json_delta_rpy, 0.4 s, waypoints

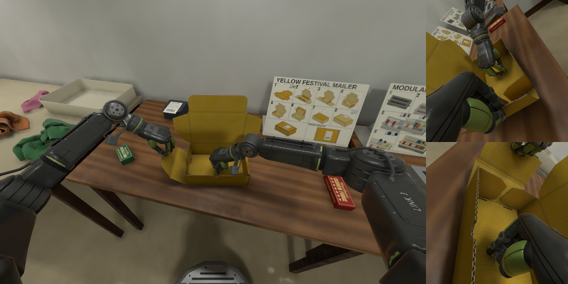R 497 -21 15, 1 2 -100, 44 90 2, 0, tips 13 45 118, 23 43 123, 3 47 123, -12 51 122, -28 53 109. L 502 182 121, 1 -11 -99, -2 99 -11, 0, tips 14 -36 124, 20 -47 124, 3 -48 124, -12 -49 120, -26 -48 108. Base. Head 0 45. Camera 102 1 585, 71 0 -71, 0 -100 0

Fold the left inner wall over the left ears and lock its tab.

{"right": {"position": {"x": -2.5, "y": -2.6, "z": -11.7}, "rotation": {"roll": -0.9, "pitch": 0.4, "yaw": -0.1}, "grip": 0.01, "thumb": {"thumb_x": -2.5, "thumb_y": -4.1, "thumb_z": 1.7}, "index": {"index_x": 3.8, "index_y": 9.1, "index_z": 3.2}, "middle": {"middle_x": -1.1, "middle_y": 5.5, "middle_z": 3.2}, "ring": {"ring_x": 0.1, "ring_y": -0.5, "ring_z": -0.1}}, "left": {"position": {"x": 2.0, "y": 16.0, "z": -6.0}, "rotation": {"roll": -3.8, "pitch": 0.1, "yaw": 0.4}, "thumb": {"thumb_x": 6.3, "thumb_y": -40.9, "thumb_z": -22.0}, "index": {"index_x": -1.7, "index_y": 19.5, "index_z": -11.1}, "middle": {"middle_x": 2.1, "middle_y": 12.9, "middle_z": -7.4}, "ring": {"ring_x": 1.1, "ring_y": 3.3, "ring_z": -1.2}, "little": {"little_x": -1.5, "little_y": -0.8, "little_z": 0.7}}, "base": {"forward": -0.2, "left": 0.5, "turn_left": 0.0}}
